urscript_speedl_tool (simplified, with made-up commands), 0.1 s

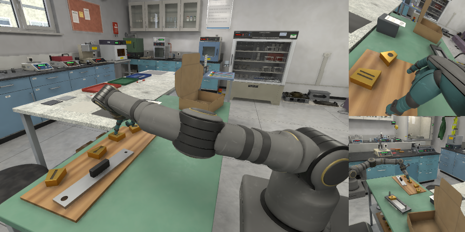R -195 325 637, -29 93 23, 61 0 80, 50, tips 13 -3 105, 13 82 105, 5 36 62. Base. Camera 1224, 1 39 92, 100 -2 0

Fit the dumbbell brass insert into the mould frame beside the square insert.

speedl(in_tool([0.073, -0.163, 0.043, 0.25, 0.37, -0.52]), a=5)
rq_move(98)
set_thumb([0.000, 0.000, 0.000])
set_index([0.000, 0.000, 0.000])
set_middle([0.000, 0.000, 0.000])
set_base([0.000, 0.000, 0.00])
